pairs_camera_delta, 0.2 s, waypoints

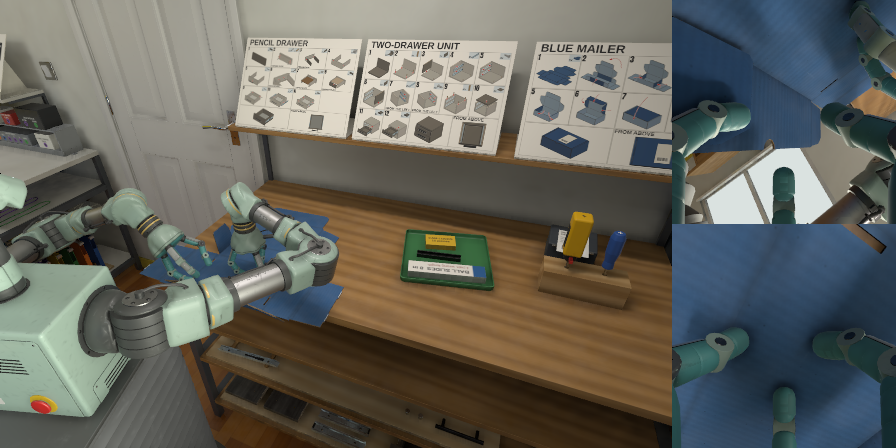R -239 137 1154, 5 84 55, -38 52 -76, 51, tips 0 -37 146, 27 16 145, -28 16 145. L -369 125 1048, 68 72 14, 51 -60 62, 58, tips 0 38 146, 31 -17 146, -32 -19 146. Base. Camera 738, -4 -84 -53

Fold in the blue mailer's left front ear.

R: position x=+0 y=+10 z=+3 rotation rx=-1.2 ry=-0.2 rz=+0.1 grip=+7 thumb thumb_x=+0 thumb_y=+0 thumb_z=+1 index index_x=+4 index_y=+2 index_z=+2 middle middle_x=-4 middle_y=+3 middle_z=+2 | L: position x=-5 y=-18 z=+14 rotation rx=-0.1 ry=+0.0 rz=+0.0 grip=+2 thumb thumb_x=+0 thumb_y=+1 thumb_z=+0 index index_x=+1 index_y=-3 index_z=+0 middle middle_x=+0 middle_y=+0 middle_z=+0 | base forward=+0 left=+0 turn_left=+0.0
